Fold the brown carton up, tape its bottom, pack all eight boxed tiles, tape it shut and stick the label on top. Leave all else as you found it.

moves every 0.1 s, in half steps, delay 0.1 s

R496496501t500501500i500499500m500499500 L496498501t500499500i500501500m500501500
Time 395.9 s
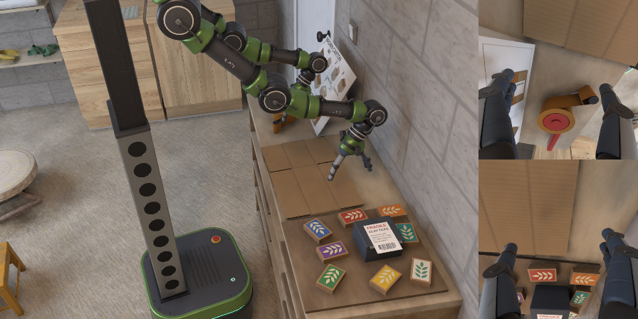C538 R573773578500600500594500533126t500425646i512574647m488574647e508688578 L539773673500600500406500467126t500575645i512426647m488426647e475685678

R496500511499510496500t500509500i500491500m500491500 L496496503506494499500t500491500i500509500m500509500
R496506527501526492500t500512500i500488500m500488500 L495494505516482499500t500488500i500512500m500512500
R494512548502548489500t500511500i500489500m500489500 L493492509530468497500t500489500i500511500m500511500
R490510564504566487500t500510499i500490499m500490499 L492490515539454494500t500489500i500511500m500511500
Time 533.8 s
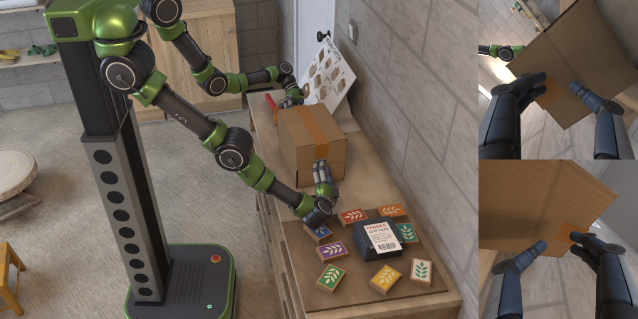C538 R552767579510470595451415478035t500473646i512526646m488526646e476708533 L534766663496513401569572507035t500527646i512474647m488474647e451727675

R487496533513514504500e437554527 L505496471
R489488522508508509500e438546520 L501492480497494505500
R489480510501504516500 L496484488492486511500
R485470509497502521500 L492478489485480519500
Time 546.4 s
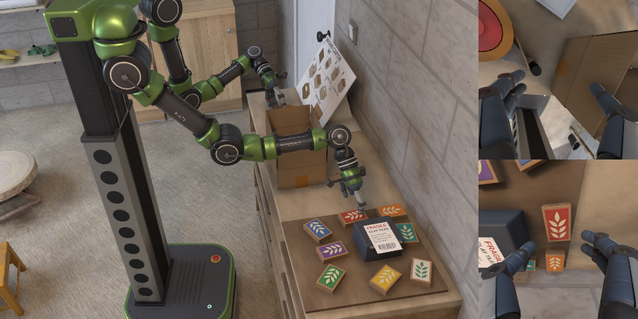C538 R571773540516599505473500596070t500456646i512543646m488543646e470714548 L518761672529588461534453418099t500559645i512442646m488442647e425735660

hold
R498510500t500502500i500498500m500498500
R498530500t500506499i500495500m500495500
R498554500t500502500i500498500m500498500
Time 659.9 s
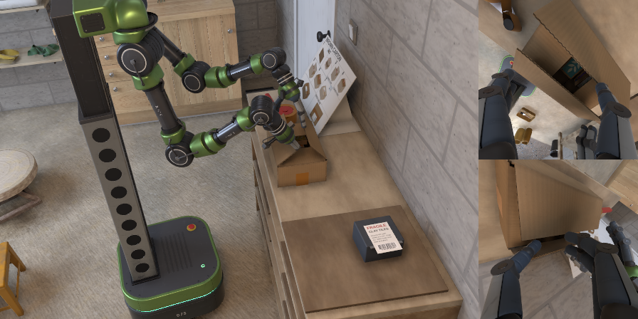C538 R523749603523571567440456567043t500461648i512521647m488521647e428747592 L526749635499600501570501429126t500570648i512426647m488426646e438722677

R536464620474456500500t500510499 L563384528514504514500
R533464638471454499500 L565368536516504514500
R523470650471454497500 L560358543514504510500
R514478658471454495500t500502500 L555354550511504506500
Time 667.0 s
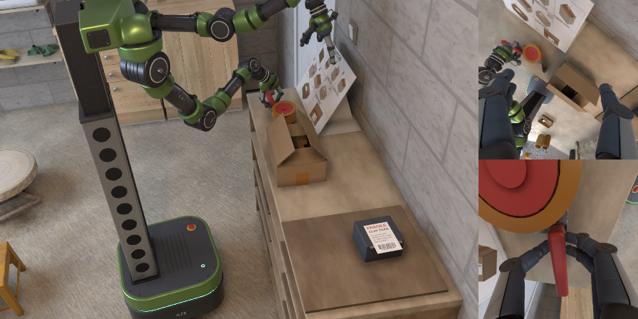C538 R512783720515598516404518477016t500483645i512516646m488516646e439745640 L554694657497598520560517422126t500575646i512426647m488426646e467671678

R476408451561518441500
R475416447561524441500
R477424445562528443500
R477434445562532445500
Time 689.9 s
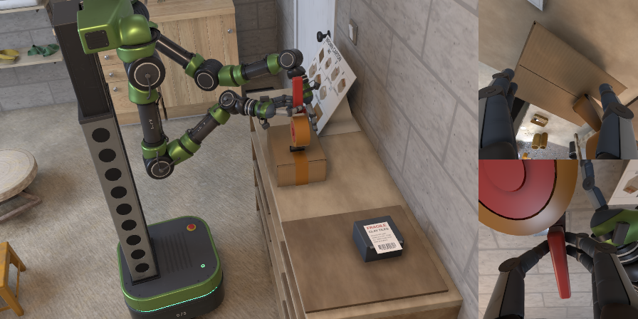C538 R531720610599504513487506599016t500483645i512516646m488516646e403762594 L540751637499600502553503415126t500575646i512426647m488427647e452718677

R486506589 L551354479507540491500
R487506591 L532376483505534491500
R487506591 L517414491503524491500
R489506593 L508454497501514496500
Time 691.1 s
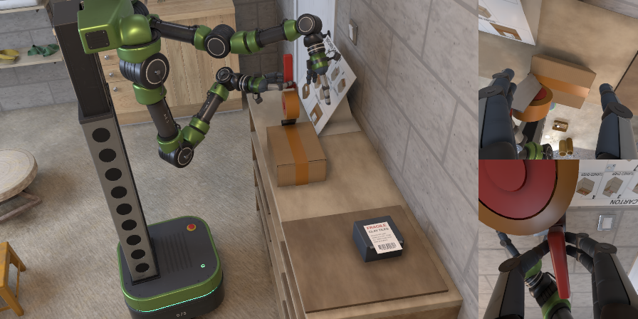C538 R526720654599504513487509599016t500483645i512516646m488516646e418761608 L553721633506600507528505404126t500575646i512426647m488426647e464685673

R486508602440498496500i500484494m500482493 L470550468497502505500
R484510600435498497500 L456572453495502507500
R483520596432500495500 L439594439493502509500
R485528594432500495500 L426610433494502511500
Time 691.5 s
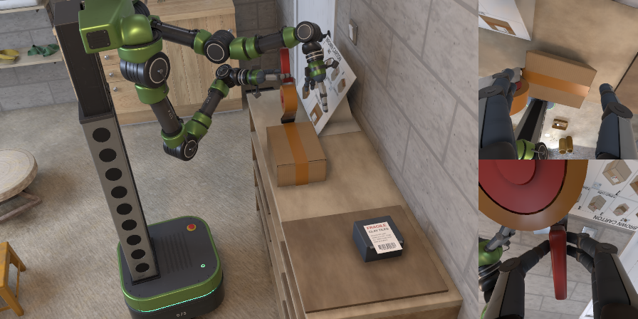C538 R524723671599507512486538591016t500483645i512517646m488516646e421759615 L549728629504600505527504404126t500575646i512426647m488426647e462691671

R487540591430500495500 L420614432494504511500
R486546589430498495500 L419612438494504511500
R488556585430498495500i500482492 L431604453495502509500
R487564579430498495500 L455600473
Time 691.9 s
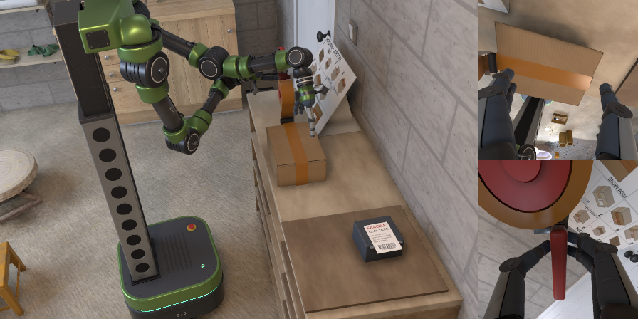C538 R523729686599509508488571570016t500484645i512518647m488516646e423757622 L537747617498600502525502403126t500575646i512426647m488426647e455706667

R488572575432500493500 L478588487
R489578569432500493500 L489574498498500500500
R490586562430500493500 L496558501
R491594556430500495500 L496548501
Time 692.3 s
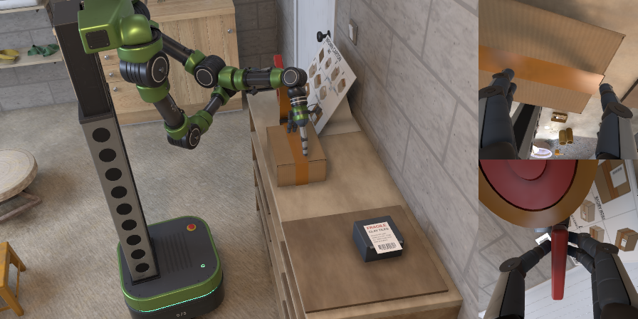C538 R521741699600508505491593537016t500484645i512519646m488516646e424755627 L531763613495600501525502403126t500575646i512426647m488426647e451712667

R492600548430500495500 L498534500
R492606538432500493500t500518493i500479492
R492602528436498494500
R497590517446498495500 Li500501500
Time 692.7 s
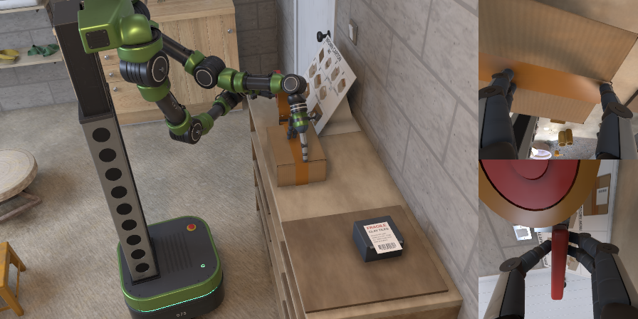C538 R520758708600505501495600498016t500484645i512519647m488516646e425753632 L532768613495600499525501403126t500576646i512425647m488426647e451713667

R499566508461498496500 L496510501t500499500
R501536504
hold
R498502500494500501500 Li500502501
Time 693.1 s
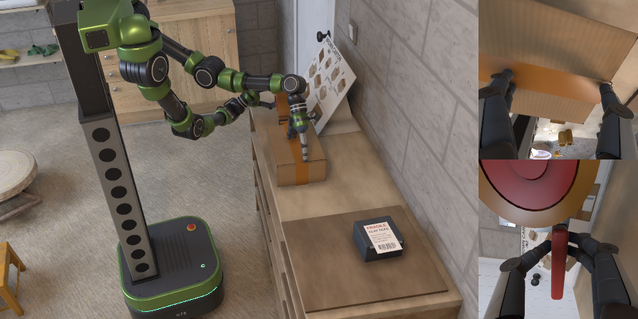C538 R520771710600503501498596473016t500484645i512519647m488516646e427751635 L532768613496600499525500403126t500575645i512425646m488425646e451713667

R498498498 Lm500501500
Li500503501
hold
hold
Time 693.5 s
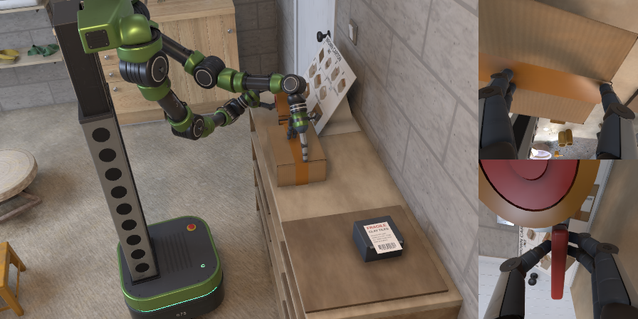C538 R519771710600503501497596471016t500484645i512519647m488516646e427752635 L532769613496600499525501403126t500575645i512425646m488426646e451713667

R500500500500496502500
R502504498505494503500
R503504491505494503500 Lt500498501i500503502m500501501
R502504488 Li500504502
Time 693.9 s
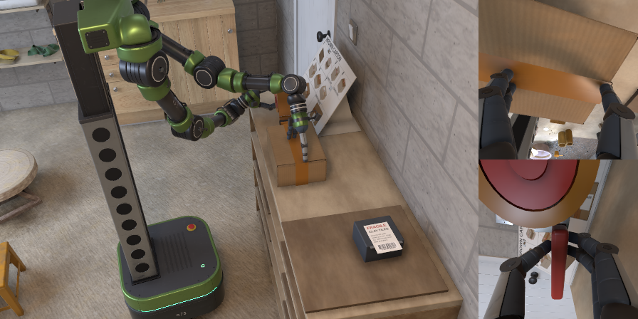C538 R520772710600504503496596473016t500484645i512519647m488516646e427752634 L532769613496600499525501403126t500576645i512425646m488426646e451713667

R500500490
R501500492
R501508492500500500500
R501516492 Lm500501500
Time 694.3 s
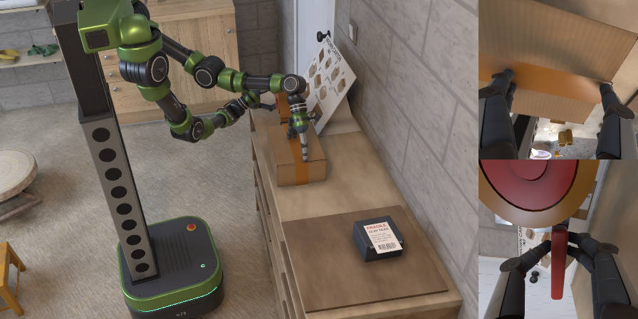C538 R520772710600505504496597475016t500484645i512518647m488516646e427753632 L531768613496600500525501403126t500576645i512426646m488426647e451713667

R501524492502500500500
R500526490504502501500 Lm500501500
R500528490506502501500
R503526491506502501500 Li500504501
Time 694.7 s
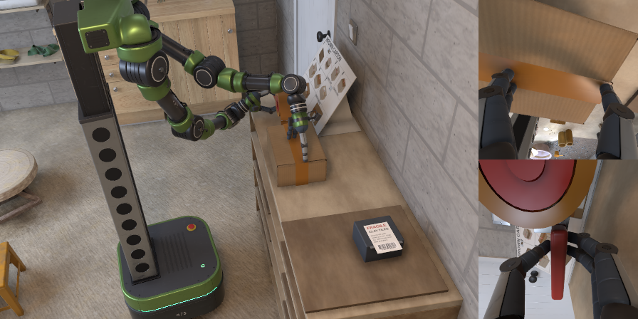C538 R520776709600505505496597477016t500483645i512518646m488515646e427752634 L531768613496600500525501403126t500576645i512426647m488426647e451713667

R503520491 Lt500497501
Rt500519492i500479491m500484494
R501502492 Li500504502
Lt500497502
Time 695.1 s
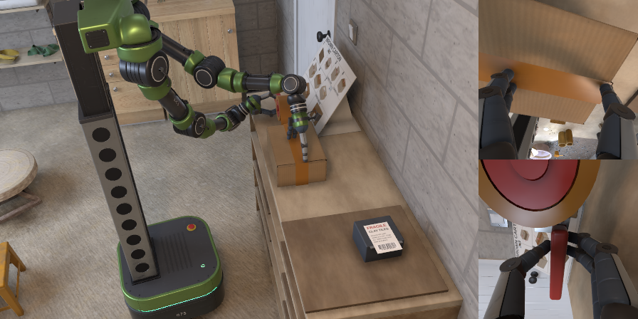C538 R520779709600505505496598480016t500483645i512518647m488515646e429750637 L532768613496600500525501403126t500576645i512426646m488426647e451713667

hold
hold
R502486489506502499500
R502470488516502497500 Lt500496501
R502456488522502498500
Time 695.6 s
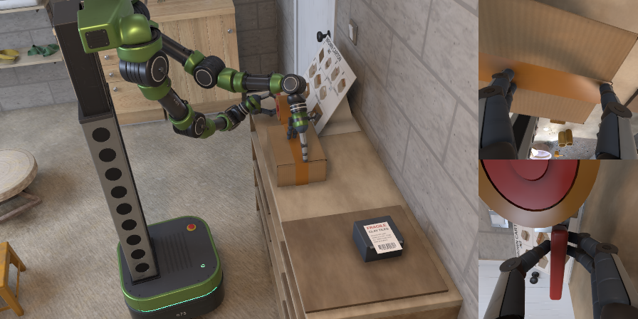C538 R520778709600505505496598482016t500483645i512518647m488515646e429750636 L532768613496600499525501403126t500576646i512426647m488426647e451713667

R500450488527502502500
R500446490527502504500 Lm500500501
R499444494527502504500
R497446496527502502500 Li500505502
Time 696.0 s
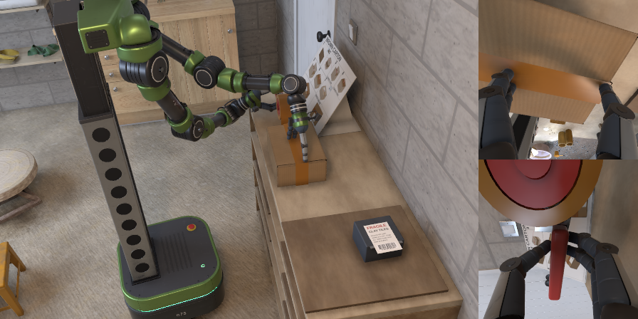C538 R520771707600506505494600499016t500483645i512519647m488515646e427752633 L532768613496600500525501403126t500575645i512425646m488425647e451713667

R496452499524500500500
R496468499
R498482498506500499500 Li500506502m500502500
hold
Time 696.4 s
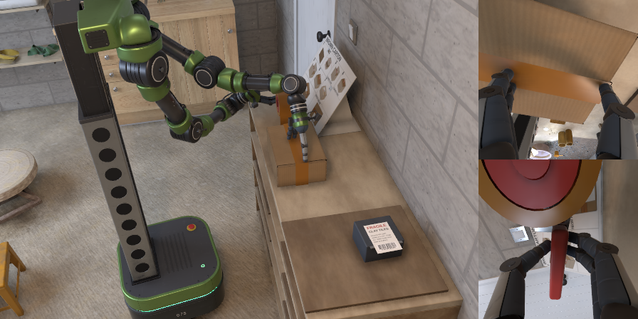C538 R520764707600506505494599512016t500483645i512519647m488515646e426753632 L532768613496600500525501403126t500575645i512425646m488425647e451713667

hold
Lm500501500
Ri500478490 Lt500497502
Li500506502
hold
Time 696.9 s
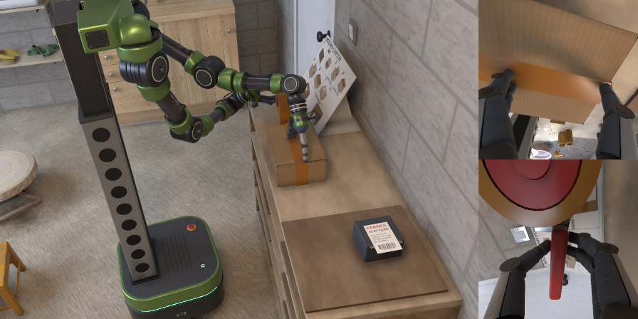C538 R520763707600505505494599512016t500483645i512519647m488515646e426753632 L532768613496600500525501403126t500575645i512426646m488426646e451713667

R500500498
Lm500501500
hold
hold
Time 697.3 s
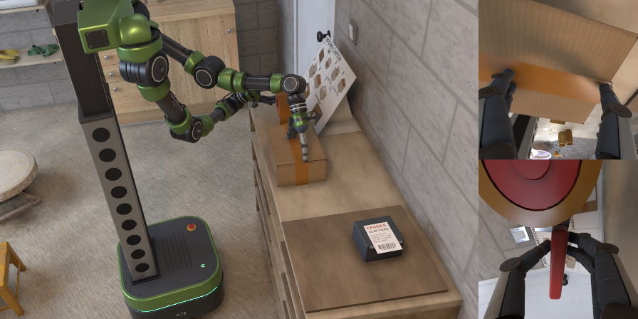C538 R520763707600505505494599512016t500483645i512519646m488515646e426753632 L532768613496600499525500403126t500575646i512426646m488426646e451713667

R498476488511498502500
R500454476525498504500
R501428457541498505500
R505414442553500503500 Lt500496501m500501501
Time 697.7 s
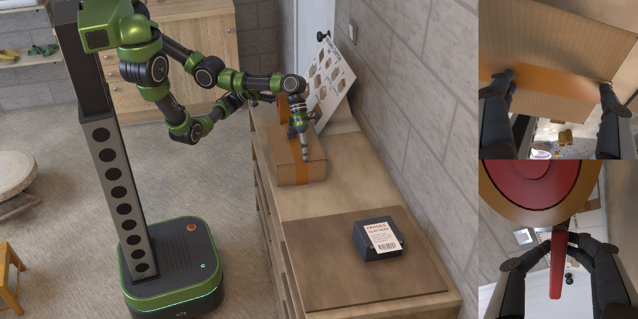C538 R520759705600507507492597521016t500483645i512519646m488515646e425754630 L532768613496600499525500403126t500575646i512426646m488426646e451713667

R505412434558500505500
R507418432555500503500
R506434438545500503500
R503452447535502502500
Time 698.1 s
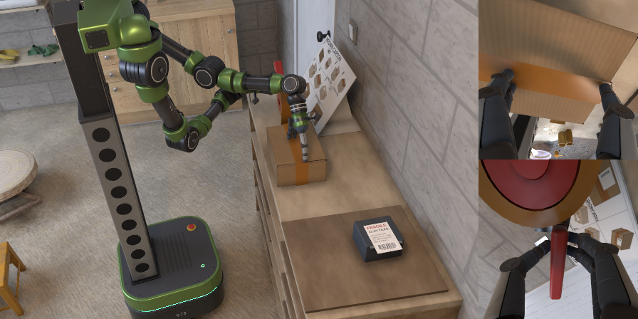C538 R521745694599507509489585552016t500483645i512518646m488515646e422757623 L532768613496600499525501403126t500575645i512426646m488426647e451713667

R502468451525502502500
R504474453520502501500
R504478453518500501500 Li500507503
R505478455518500501500
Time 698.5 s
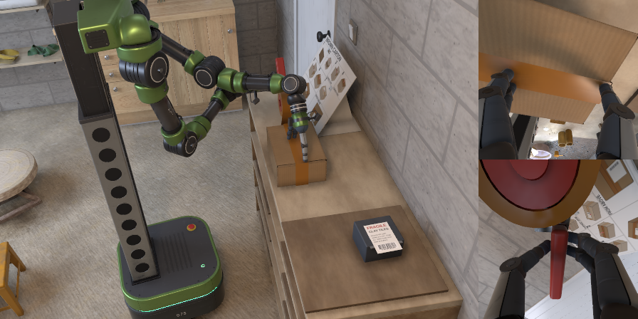C538 R522740685599507510488575565016t500483645i512518646m488515646e421758618 L532768613496600499525501403126t500575645i512426646m488426647e451713667

R503480455518500501500 Lt500497501
R503482457516502501500
R501486469i500477489m500486494
R500492486
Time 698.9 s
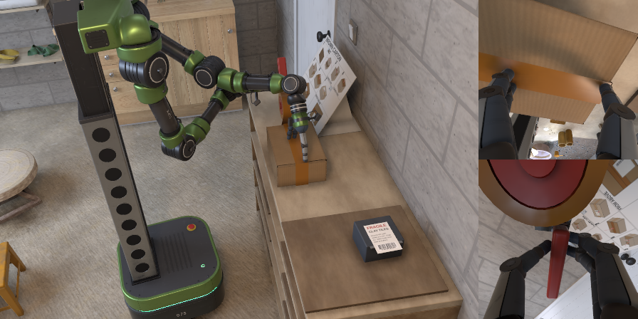C538 R523737678599507511487566574016t500483645i512519646m488515646e419760614 L532768613496600500525501403126t500575645i512426647m488426647e451713667

R498496512496500499500
R494498537492500499500 Lt500497502
R492496560489500498500
R490496575488500498500
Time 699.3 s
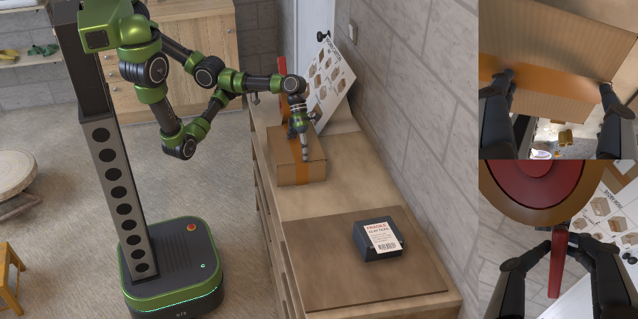C538 R523736681599507510488567574016t500483645i512519646m488515646e420759615 L532768613496600500525501403126t500575645i512426647m488426647e451713667

R489500583486500498500
R488506587484498499500
R489508579484498499500
R491508566486498498500
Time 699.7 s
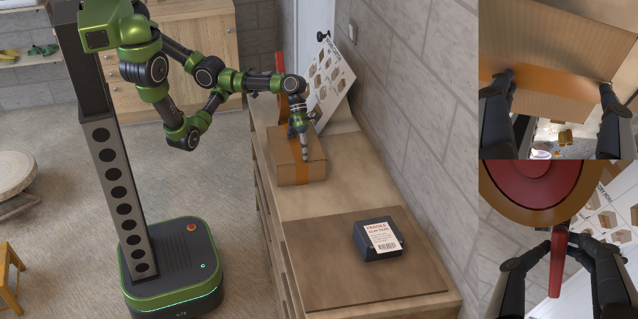C538 R521737695599506510489572568016t500483645i512519646m488515646e423756624 L532768613496600499525501403126t500575646i512426647m488426647e451713667

R495504541
R495502521 Li500507502
R499498506498500500500
Lt500496501
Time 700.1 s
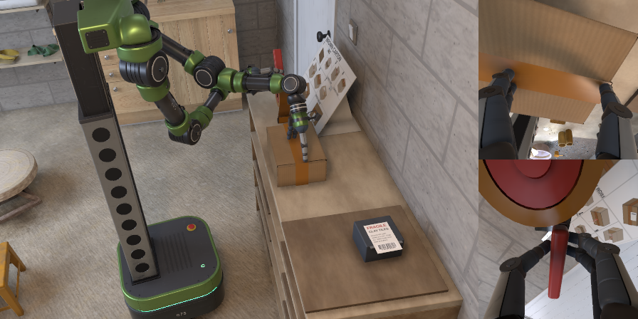C538 R520738702599506510489575565016t500483645i512519646m488515646e425754630 L532768613496600500525501403126t500575646i512426647m488426647e451713667

R500498498
hold
Lm500501500
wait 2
R496500501
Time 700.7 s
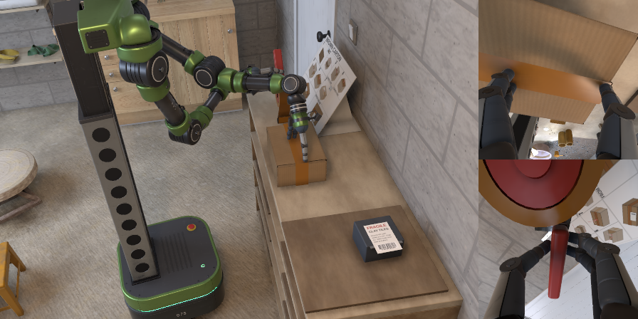C538 R520738702599507510488575565016t500483645i512519646m488515646e425754630 L532768613496600500525501403126t500575645i512426646m488426646e451713667

R485506507492500499500
R470516515486498498500
R452528526475498496500
R437538535469498495500
